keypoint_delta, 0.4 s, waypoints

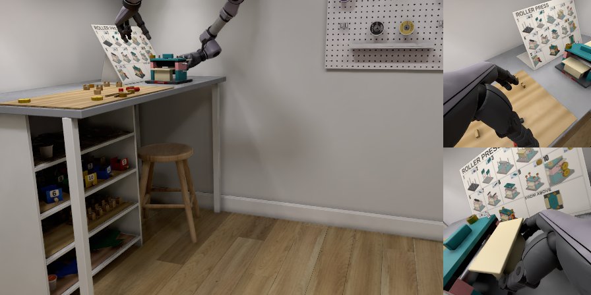R -213 132 2171, -36 48 -80, -91 2 42, 78, tips 15 2 125, 25 95 126, 5 95 126, -12 43 56, -28 40 50. L -319 -12 1692, 28 90 32, 81 -3 -59, 96, tips 15 10 124, 26 -104 125, 5 -104 126, -11 -40 66, -27 -38 59. Base. Camera 998, 0 24 97, 100 1 0

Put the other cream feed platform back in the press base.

R494509483486501506513498494t501521499i499491501m500490500r500500500l500500500 L500500500499500500499500500t500501500i500500501m500501500r500500500l500500500 B500500500
